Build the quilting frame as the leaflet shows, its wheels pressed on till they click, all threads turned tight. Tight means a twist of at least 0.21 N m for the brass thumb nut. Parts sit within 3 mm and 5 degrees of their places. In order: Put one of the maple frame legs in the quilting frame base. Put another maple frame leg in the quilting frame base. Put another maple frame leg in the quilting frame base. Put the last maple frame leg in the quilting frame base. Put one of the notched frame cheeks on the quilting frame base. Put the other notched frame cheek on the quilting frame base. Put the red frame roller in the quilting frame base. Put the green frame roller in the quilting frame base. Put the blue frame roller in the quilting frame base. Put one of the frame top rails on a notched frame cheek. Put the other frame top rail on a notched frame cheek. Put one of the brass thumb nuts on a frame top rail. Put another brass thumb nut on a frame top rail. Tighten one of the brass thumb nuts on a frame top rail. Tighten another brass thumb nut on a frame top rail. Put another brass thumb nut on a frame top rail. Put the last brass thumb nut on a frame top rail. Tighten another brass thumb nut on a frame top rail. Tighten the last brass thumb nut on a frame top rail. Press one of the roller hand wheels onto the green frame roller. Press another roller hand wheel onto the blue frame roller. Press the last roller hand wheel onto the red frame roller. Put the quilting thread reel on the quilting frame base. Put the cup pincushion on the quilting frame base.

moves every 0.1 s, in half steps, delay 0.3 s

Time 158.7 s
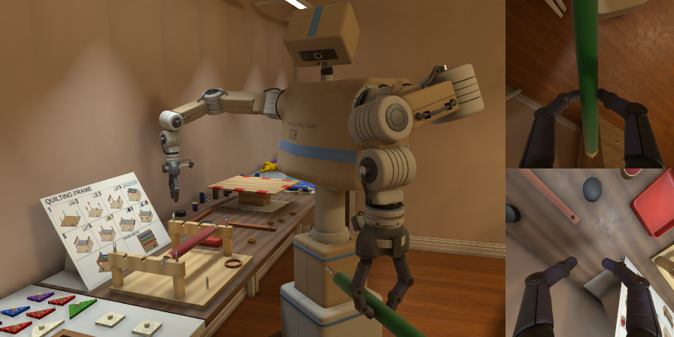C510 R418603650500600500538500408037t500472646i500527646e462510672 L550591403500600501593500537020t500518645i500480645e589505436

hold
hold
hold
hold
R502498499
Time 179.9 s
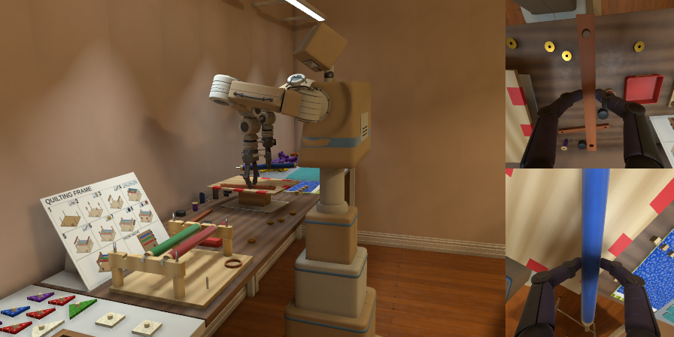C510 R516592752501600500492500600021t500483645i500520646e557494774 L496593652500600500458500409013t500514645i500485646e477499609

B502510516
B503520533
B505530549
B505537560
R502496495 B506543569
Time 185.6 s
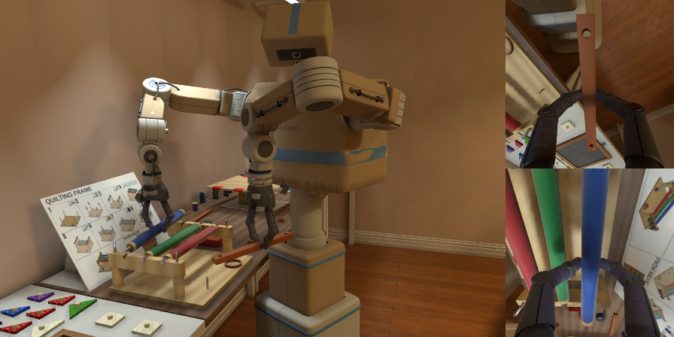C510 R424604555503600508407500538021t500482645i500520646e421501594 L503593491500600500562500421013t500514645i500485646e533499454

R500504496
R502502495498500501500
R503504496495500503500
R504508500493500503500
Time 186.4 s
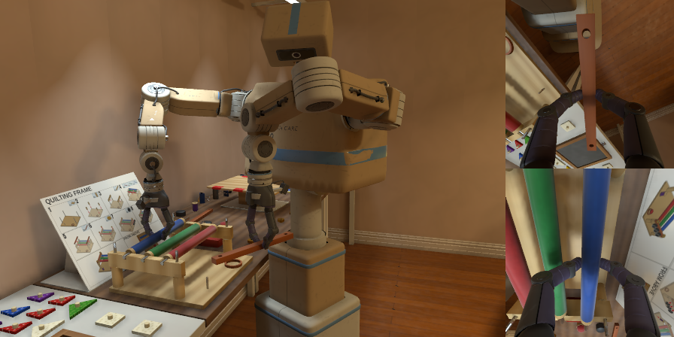C510 R424609554501600503407500537021t500482645i500520646e420505594 L503593491500600500562500421013t500514645i500485646e533499454

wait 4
R503498501
hold
hold
hold
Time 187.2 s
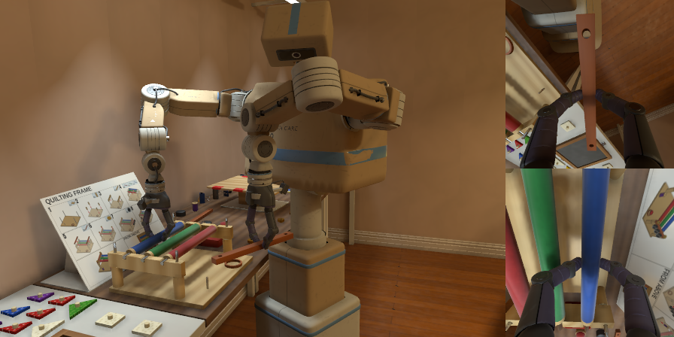C510 R423610554500600500407500537021t500482645i500520646e420506597 L503593491500600500562500421013t500514645i500485646e533499454

Rt500519492i500467484
Rt500501500i500499500
Rt500498500i500502500
Rt500496500i500504500
Rt500496500i500503500
Rt500497500
Rt500498500
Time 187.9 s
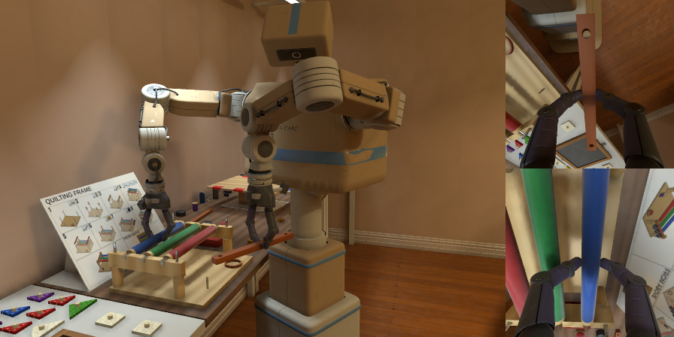C510 R423610554500600500407500537026t500480645i500522646e420506597 L503593491500600500562500421013t500514645i500485646e533499454

Rt500498500i500501500
Ri500501500
Rt500498500
Ri500501500
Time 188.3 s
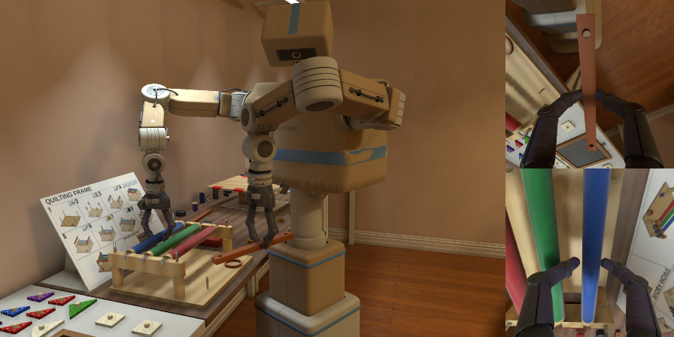C510 R423611554500600500407500537032t500476645i500525646e420506597 L503593491500600500562500421013t500514645i500485646e533499454

hold
Rt500499501
R503490501
R503474501
R502452499t500504499i500494499
R502434499t500517494i500475491
R504432500t500508498i500489497
R503438501t500520493i500474489
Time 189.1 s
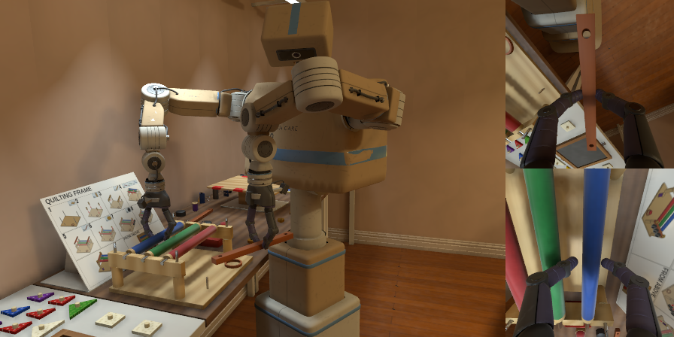C510 R423609554500600500407500537036t500473646i500526646e420505597 L503593491500600500562500421013t500514645i500485646e533499454

R503456501t500492503i500512505
Ri500514505
hold
R502498499
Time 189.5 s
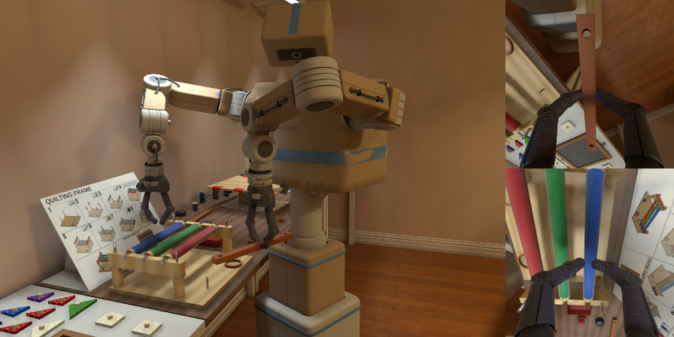C510 R423596554500600500407500537005t500486643i500508641e420497600 L503593491500600500562500421013t500514645i500485646e533499454

hold
R503496501 B499499496
B494497485
B488495470
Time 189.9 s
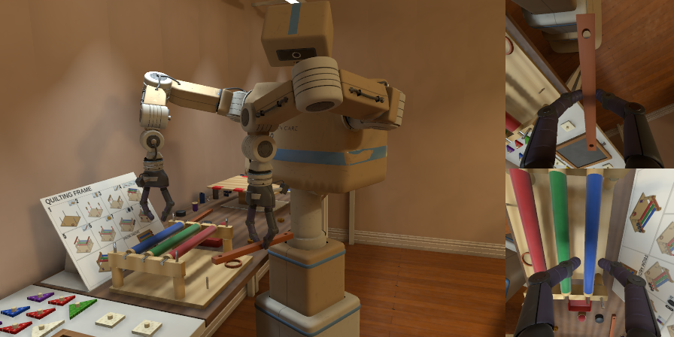C510 R423594554500600500407500537027t500477646i500521646e421496601 L503593491500600500562500421013t500514645i500485646e533499454

B482492454
B477490441
B473489434
B471488429
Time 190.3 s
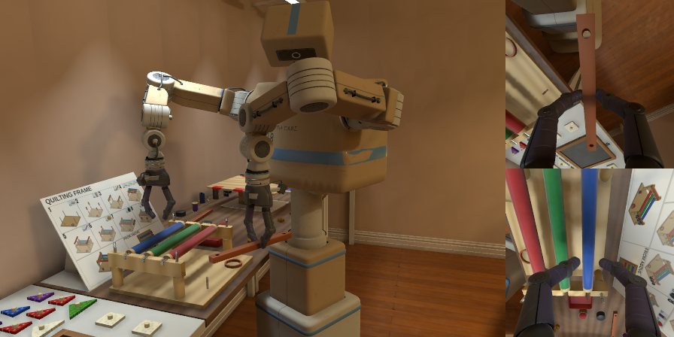C510 R424594561500600501409500541028t500477646i500522646e423496608 L501593494500600500559500419013t500514645i500485646e529499457

B471488426
B472489430
B476490439
B480491450
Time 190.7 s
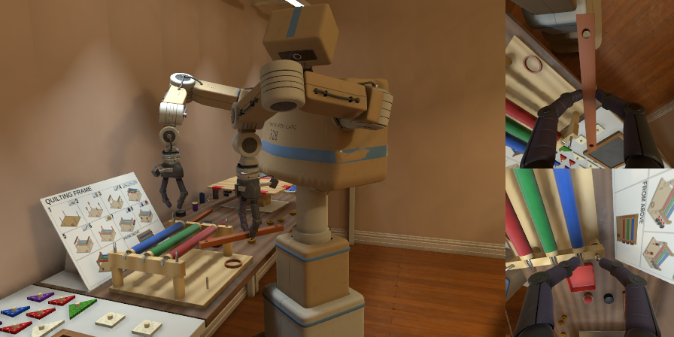C510 R431593593500600500418500557028t500477646i500522646e439496639 L494593513500600500543500410013t500514645i500485646e515499471

B486494463
B492497481
hold
hold
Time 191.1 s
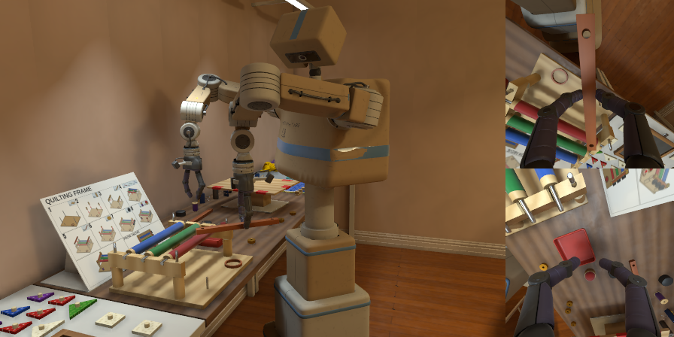C510 R444593622500600500429500571028t500477646i500522646e460496665 L492593532500600500526500403013t500514645i500485646e504499486

hold
hold
R505496502
hold
